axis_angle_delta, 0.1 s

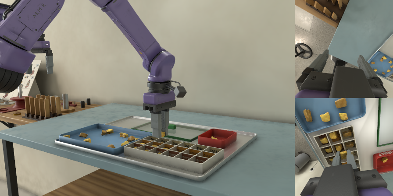R 362 -551 66, 0 1 -100, 93 -38 0, 21. L 586 38 230, 0 0 -100, 0 -100 0, 94. Base. Camera -494 -815 327, 93 33 -17, 33 -94 -3

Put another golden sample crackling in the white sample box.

right position: -3.1 -5.5 -0.6; rotation: -0.17 0.02 0.99 4.1; gripper: 1.9
left position: 0.0 0.0 0.0
base: 0.0 0.0 0.0
